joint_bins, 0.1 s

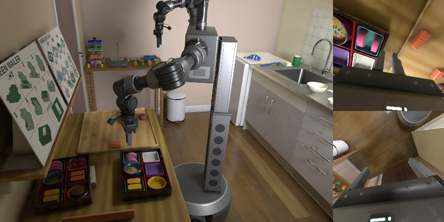R joints -9 127 12 123 -69 30 135, 364 -483 348, 0 0 -100, 0 100 0, 110. L joints 98 80 -119 108 -69 -5 -36, 366 546 81, 0 0 -100, 46 -89 0, 21. Torso joints 819. Base. Camera 78 1567 753, 9 -90 -43, -99 -11 2

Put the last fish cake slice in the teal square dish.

127 128 128 127 128 128 128 255 125 117 131 134 127 126 160 59 128 128 128 128
